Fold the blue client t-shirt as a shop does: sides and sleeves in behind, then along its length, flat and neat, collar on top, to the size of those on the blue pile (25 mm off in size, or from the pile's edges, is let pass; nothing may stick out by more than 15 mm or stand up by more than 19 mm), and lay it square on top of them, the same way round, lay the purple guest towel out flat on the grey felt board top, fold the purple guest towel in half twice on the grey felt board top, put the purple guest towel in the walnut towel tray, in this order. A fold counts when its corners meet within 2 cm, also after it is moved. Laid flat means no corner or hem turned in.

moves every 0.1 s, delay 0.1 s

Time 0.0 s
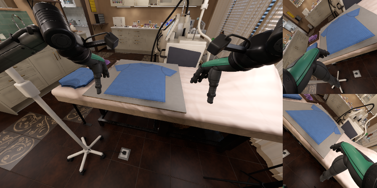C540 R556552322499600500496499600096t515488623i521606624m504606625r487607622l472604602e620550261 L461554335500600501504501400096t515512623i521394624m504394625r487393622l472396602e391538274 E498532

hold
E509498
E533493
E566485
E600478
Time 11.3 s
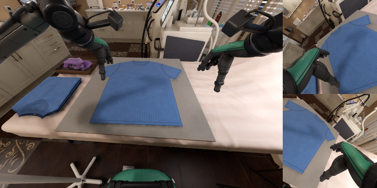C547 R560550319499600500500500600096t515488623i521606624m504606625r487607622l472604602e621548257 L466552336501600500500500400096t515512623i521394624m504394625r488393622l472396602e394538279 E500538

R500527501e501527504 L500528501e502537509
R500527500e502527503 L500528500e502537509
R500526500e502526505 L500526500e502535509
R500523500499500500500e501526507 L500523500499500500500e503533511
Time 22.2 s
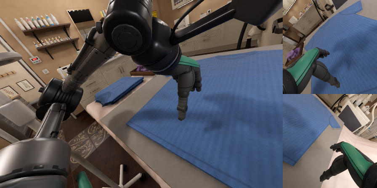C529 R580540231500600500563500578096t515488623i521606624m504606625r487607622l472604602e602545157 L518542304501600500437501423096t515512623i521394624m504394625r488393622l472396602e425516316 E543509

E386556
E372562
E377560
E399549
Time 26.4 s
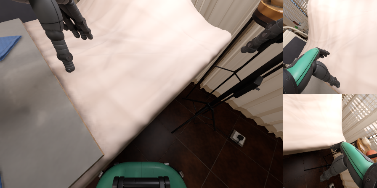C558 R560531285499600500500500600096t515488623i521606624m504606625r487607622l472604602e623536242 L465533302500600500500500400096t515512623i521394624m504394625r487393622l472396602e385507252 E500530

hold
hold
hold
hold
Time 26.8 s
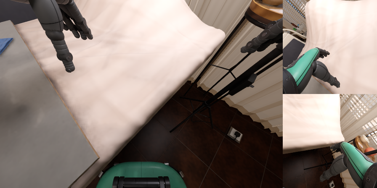C558 R560531285500600500500500600096t515488623i521606624m504606625r487607622l472604602e624536241 L465533302500600500500500400096t515512623i521394624m504394625r487393622l472396602e386507253 E500530

L499499500r500501500
L493498500
L486497500500499500500r500502500l500501501
L477495500500498501500t500495501i500503501m500502500r500501500
L469493500500497501500t500498501i500502501r500502500
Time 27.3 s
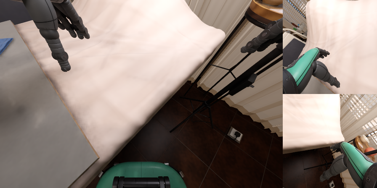C558 R560531285500600500500500600096t515488623i521606624m504606625r487607622l472604602e623536241 L463532302500600501500501400096t515512623i521394624m504394625r488395622l472396602e384508251 E500530

L462492500500497501500t500494502i500504501m500504500l500501501
L457493500500496502500t500498500r500502500
L454493501500496502500t500496501i500499500m500500501r500502500l500502501
L454492501500496502500t500491502i500499500m500501501r500504500l500503501
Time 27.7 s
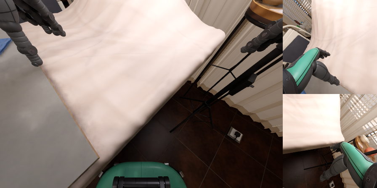C558 R560531285499600500500500600096t515488623i521606624m504606625r487607622l472604602e623536241 L448529303499600501505501400092t515506625i521402626m504397625r488397622l472398604e378512241 E500530

L454493501500496502500t500499500i500499499m500504500
L454494502501496502500t500500499m500503499r500504500l500501501
L454495502501496502500i500502499m500503499
L454495502500496502500t500497500i500501500m500501500r500504500l499500500
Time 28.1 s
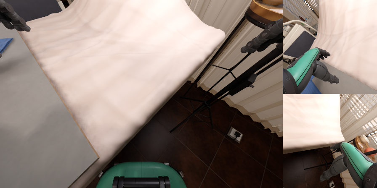C558 R560531285499600500500500600096t515488623i521606624m504606625r487607622l472604602e623536241 L428526303496600501511501401087t515503625i521402626m504400626r488401622l473404606e374518230 E500530

L454495503500496502500t500482501i500509501m500505500
L454496503500496503500t500497500i500504500m500505500r500504500l500502501
L453497503500496503500m500505500r500502500
L454498504500495502500t500499499i500499499m500502500r500503500l500503501
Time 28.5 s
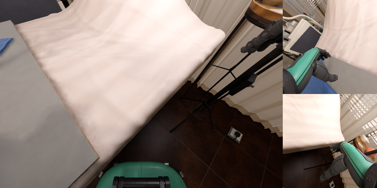C558 R560531285499600500500500600096t515488623i521606624m504606625r487607622l472604602e623536241 L409525305493600501516502401071t515493625i521408626m504405625r488405622l472404606e372521222 E500530

L454498505501495502500t500485500i500506501m500504500l500503501
L457498505501496502500t500501500i500499500m500501500
L473499502i500501499m500502500
L490499500500499501500t500508499i500499499l501501501
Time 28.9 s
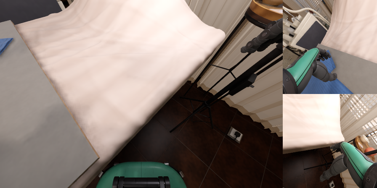C558 R560531285500600500500500600096t515488623i521606624m504606625r487607622l472604602e623536241 L389524307491600501522503403064t515489625i521410626m504409625r488408622l472407608e372523217 E500530

hold
Ll501500500
L501500500l500499500
hold
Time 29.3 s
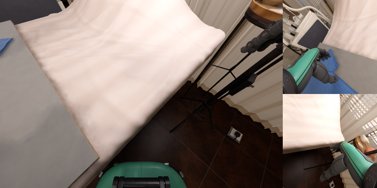C558 R560531285500600500500500600096t515488623i521606624m504606625r487607622l472604602e623536241 L387524307490600501523503403072t515497624i521409625m504409625r488408622l473409609e372523216 E500530

L490500502500499501500t500496500i500502500m500501500r500503500l499501500
L472500504500498501500t500491500i500504500m500502500
L458500506500497501500t500498500i500501500m500501500r500503500l500502501
L454501506500496502500t500494500i500504500m500503500
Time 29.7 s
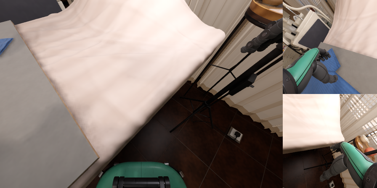C558 R560531285499600500500500600096t515488623i521606624m504606625r487607622l472604602e623536241 L382524308489599500524503403067t515493624i521411625m504410625r488410622l472409608e372523216 E500530

L454502506500496502500t500501500i500503500r500502500l500503501
L454503507500497502500t500498500i500502500m500501500r500502500
L454504507500497502500t500493500i500503500m500502500r500504500l500503500
L455506508500497503500t500499500i500501500m500501500
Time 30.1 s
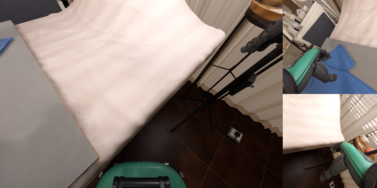C558 R560531285499600500500500600096t515488623i521606624m504606625r487607622l472604602e623536241 L362525310488599499529503404062t515490624i521414625m504413625r488413622l472412609e372523217 E500530

L455507508500497503500t500494500i500505500m500503500r500503500l500503500
L455508508499496503500t500502500i500502500
L455509509499496502500t500501500i500503500m500505500r500503500l500503500
L455510509500497502500t500498500i500502500m500501500
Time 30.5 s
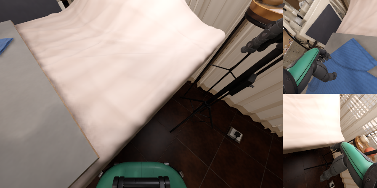C558 R560531285500600500500500600096t515488623i521606624m504606625r487607622l472604602e623536241 L343528314485599497534503406053t515485624i521418625m504415625r488416622l472415609e372523220 E500530

L456511510500497503500t500489499i500505500m500502500r500504500l500503500
L457512510500496503500t500499500i500502500m500504500
L460512510500496503500t500495500i500504500r500503500l500502500
L464512510500497503500t500504500i500501500m500504500e504494521
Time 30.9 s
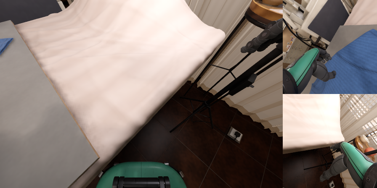C558 R560531285500600500500500600096t515488623i521606624m504606625r487607622l472604602e623536241 L325533318482598495538502408045t515480624i521422625m504419625r488420622l472419609e373521228 E500530

L471510508500498502500t500501500m499500500l500501500e505493520
L478506506500498502500t500502500m500502500l500501500e505494516
L487504504
hold
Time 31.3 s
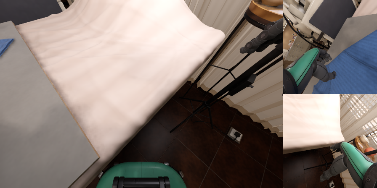C558 R560531285500600500500500600096t515488623i521606624m504606625r487607622l472604602e623536241 L312538321481598494541503409045t515483624i521423625m504422625r488422622l472420609e376519237 E500530

L499499500
hold
hold
E508495
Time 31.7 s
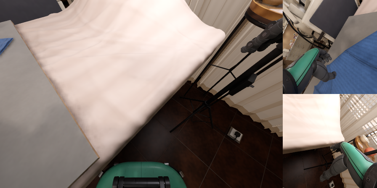C558 R560531285500600500500500600096t515488623i521606624m504606625r487607622l472604602e623536241 L311538321480598494542503409045t515483624i521423625m504423625r488422622l472420609e376519238 E500530

E531482
E564462
E598441
E623426
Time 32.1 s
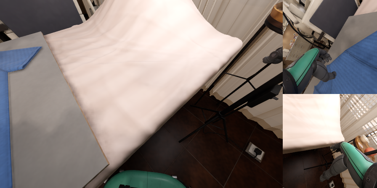C553 R567532276500600500513500599096t515488623i521606624m504606625r487607622l472604602e624537224 L324539344479598497530503405045t515483624i521423625m504423625r488422622l472420609e378520253 E508525

E634419
E629423
E607436
E571457
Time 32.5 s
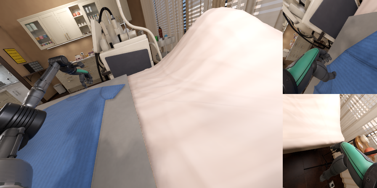C527 R580540236500600500558500581096t515488623i521606624m504606625r487607622l472604602e606546163 L399548410480598507481503402045t515483624i521423625m504423625r488422622l472420609e403529305 E539506

hold
hold
hold
hold
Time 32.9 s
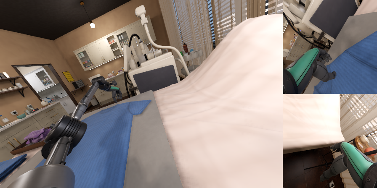C518 R579544221500600500572500569096t515488623i521606624m504606625r487607622l472604602e591549145 L432551425482598511464503407045t515483624i521423625m504423625r488422622l472420609e417532321 E550500

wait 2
L500501501500500499500
L500504503
L499507504499500498500
L499509504498500498500t500501500
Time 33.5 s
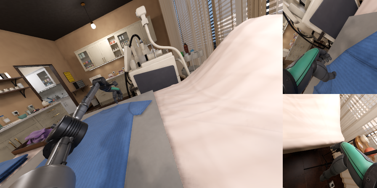C518 R579544221500600500572500569096t515488623i521606624m504606625r487607622l472604602e591549145 L432552426482598511463504407045t515483624i521423625m504423625r488422622l472420609e418532321 E550500

L498510505498500497500
L498512507498500497500
L499511507499500497500
L499510505499500498500
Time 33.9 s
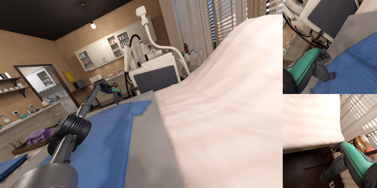C518 R579544221500600500572500569096t515488623i521606624m504606625r487607622l472604602e591549145 L432556428486599508463502407045t515483624i521423625m504423625r488422622l472420609e422532323 E550500

L499507504499500498500
L499505503
hold
hold
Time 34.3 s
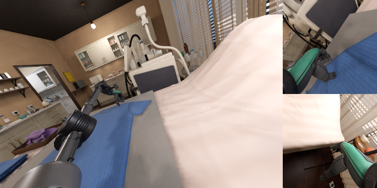C518 R579544221500600500572500569096t515488623i521606624m504606625r487607622l472604602e591549144 L432560430489599506463502407045t515483624i521423625m504423625r488422622l472420609e426531324 E550500

hold
hold
L500502500
L500503500
hold
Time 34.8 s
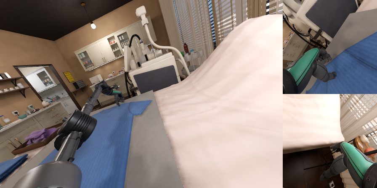C518 R579544221500600500572500569096t515488623i521606624m504606625r487607622l472604602e591549144 L432560430489599506463502407045t515483624i521423625m504423625r488422622l472420609e426532324 E550500

hold
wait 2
L499502499
L499503499
hold
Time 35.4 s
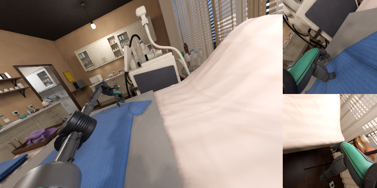C518 R579544221500600500572500569096t515488623i521606624m504606625r487607622l472604602e591549144 L432561430489599506463502407045t515483624i521423625m504423625r488422622l472420609e426532324 E550500

hold
hold
L500501500
L500502500
hold
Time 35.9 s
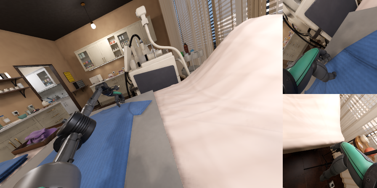C518 R579544221500600500572500569096t515488623i521606624m504606625r487607622l472604602e591549144 L432562430489599506463502407045t515483624i521423625m504423625r488422622l472420609e425533324 E550500

L500500500
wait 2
L500501500
hold
L500501500
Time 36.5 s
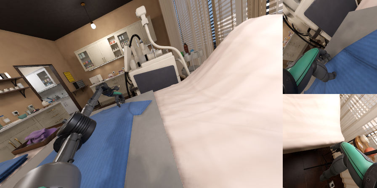C518 R579544221500600500572500569096t515488623i521606624m504606625r487607622l472604602e591549144 L432563430489599506463502407045t515484624i521423625m504423625r488422622l472420609e425533324 E550500

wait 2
L500501500
L500502500
hold
L499502500
hold
Lt500500501i501500500
Lt500498501i501502500m500501500r500502500l500501500
Lt501495500i500503500m500502500r500507500l500506500
Lt501489498i500506499m500503499l500507500
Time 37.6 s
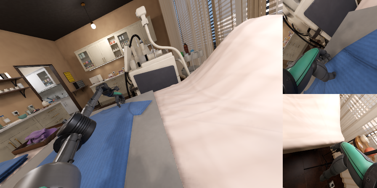C517 R579544221500600501572500569096t515488623i521606624m504606625r487607622l472604602e591549145 L432563430489599506463502407045t514483625i521423625m504424625r488422622l472421609e425533324 E550500

Lt501489498m500504499r500505500
Li500504500r500503500l500503500
Lt501497500i500501500r500503500l500502500
Lt501498500i500501500l500502500
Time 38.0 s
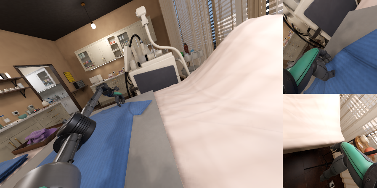C518 R579544221500600501572500569096t515488623i521606624m504606625r487607622l472604602e591549145 L432563430489599506463502407033t515476623i521428625m504428624r488430622l472428609e425533324 E550500

Lt501494499i500504500m500503500r500502500l500502500
Lt501492499i500505500l500502500
Lt501488498i500507499m500504500r499502500l500502500
L500502500t501489498i500507499m500504500r499503500l500503500
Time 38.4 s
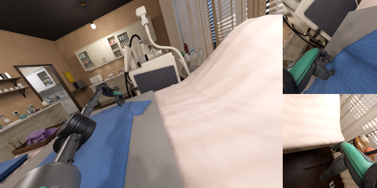C518 R579544221500600501572500569096t515488623i521606624m504606625r487607622l472604602e591549145 L432563430489599507463502407025t515471623i521431625m504431624r488432622l472430609e425533324 E550500

Lm500504500r500504500l500504500
Lt500498500r500504500l500504500
Lt500501500m500502500
Lt500503501i500500501m499500500r500501500l501500500
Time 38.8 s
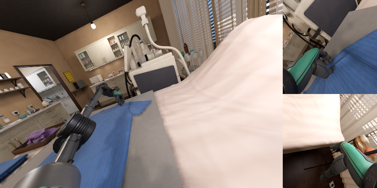C518 R579544221500600500572500569096t515488623i521606624m504606625r487607622l472604602e591549145 L432563430489599507464502407014t516464622i521436624m504435624r487437622l472435609e424533324 E550500

Lt499508502i500498501m500499501r500496500l500496500
Lt499508502m500499501
Lt499504502i500499501m500501501r500499500l500499500
Lt500497500i500501500m500501500r500505500l500505500
Lt501491498i500504499m500502499l500506500
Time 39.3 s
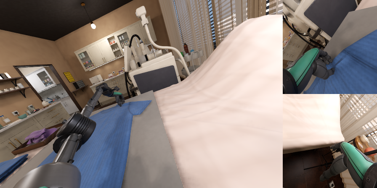C518 R579544221500600501572500569096t515488623i521606624m504606625r487607622l472604602e591549145 L432563430489599507463502407019t515470624i521436625m504435625r487434622l472432609e424533324 E550500

Lt501491498i500505499m500503499r500505500l500505500
Lt501491498
Lt501489496i500506498m500503499
Lt501488496i500507498m500503499r500501500l500502500
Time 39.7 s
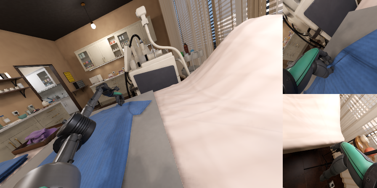C518 R579544221500600500572500569096t515488623i521606624m504606625r487607622l472604602e591549145 L432563430489599506464502407010t515463623i521439625m504438625r487440622l472438609e424533324 E550500

Lt501489496m500503499r500501500
Lt501489496i499506499m500504499
Lt502486494i499509497m500505499r500502500l500501500
Lt503484492i499511496m500505499r500502500l500501500
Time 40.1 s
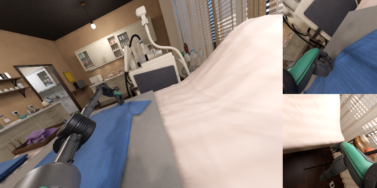C518 R579544221500600501572500569096t515488623i521606624m504606625r487607622l472604602e591549145 L432563430489599506463502407000t515455620i521442624m504441623r487441622l472440609e424533324 E550500

Lt503484492i500512495m500505498r500502500l500502500
Lt504483491i500514495m501506498r500502500
Lt503486493i499513495r500502500l500502500
Lt504483491i498515494m500506498
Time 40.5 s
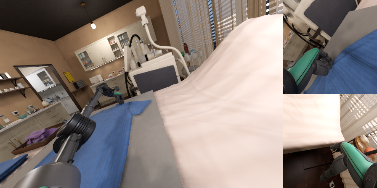C518 R579544221500600500572500569096t515488623i521606624m504606625r487607622l472604602e591549145 L432563430489599507464502407000t515449618i522444624m504444623r487444622l472442609e424533324 E550500

Lt504481489i498517493m500507497r500502500l500502500
Lt505480488i499518492
Lt505479488m501508497r500502500l500502500
Li501519492
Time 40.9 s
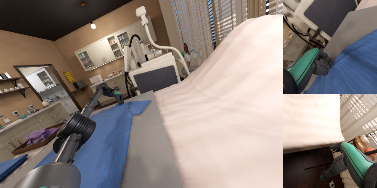C518 R579544221500600501572500569096t515488623i521606624m504606625r487607622l472604602e591549145 L432563430489599507463502407000t514448618i519444624m504445623r487446622l472444609e424533324 E550500

hold
Lt506478487i502520491r500501500
Lm500508497l501501500
Lt506478486i499520491r500501500
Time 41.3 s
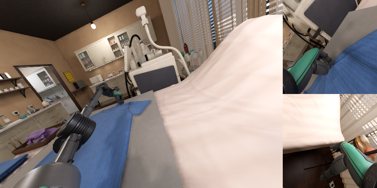C518 R579544221500600501572500569096t515488623i521606624m504606625r487607622l472604602e591549145 L432563430489599507464502407000t515447618i524447624m504445624r487448622l472445609e424533324 E550500

Li495512495m501510496r500502500l500502500
Lt504488493
L499497499i497509495
L500495498i496508496r500501500l500501500
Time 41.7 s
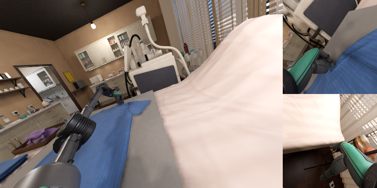C518 R579544221500600500572500569096t515488623i521606624m504606625r487607622l472604602e591549145 L432564430489599506463502407000t516438614i524455621m504449623r487449622l472447609e424533324 E550500

L500491496t503488492
L499489494
L499486493t504488492i496510495m500507497
L500485492
